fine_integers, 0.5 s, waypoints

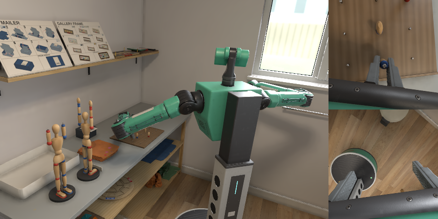R 420 -457 279, 0 0 -100, 0 -100 0, 110. L 572 450 48, 22 -34 -91, -84 -54 0, 14. Base. Camera -1159 783 927, 89 -30 -34, -30 -95 6
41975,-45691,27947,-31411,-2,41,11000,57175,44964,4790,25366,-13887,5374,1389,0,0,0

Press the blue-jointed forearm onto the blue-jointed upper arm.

41960,-45680,27954,-31411,-3,47,11000,50269,47849,22547,28307,-8130,6471,38,0,0,-2
